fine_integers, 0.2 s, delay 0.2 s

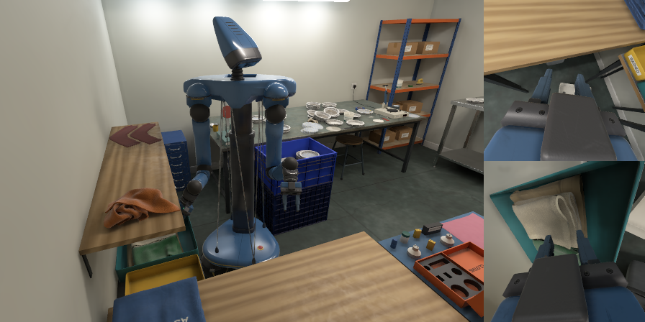R 482 -292 791, 27 -51 -82, -37 73 -57, 46. L 510 305 940, 76 3 -64, 5 -100 0, 47. Base. Camera 1537 210 1676, -89 -12 -44, -12 99 -2
48184,-29170,79112,-6752,27841,-8768,4640,51025,30461,93963,-28335,-682,-13182,4680,0,0,0

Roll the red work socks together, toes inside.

47924,-28607,80212,-6868,27795,-8751,4640,51006,30462,93975,-28337,-684,-13183,4680,2,3,1
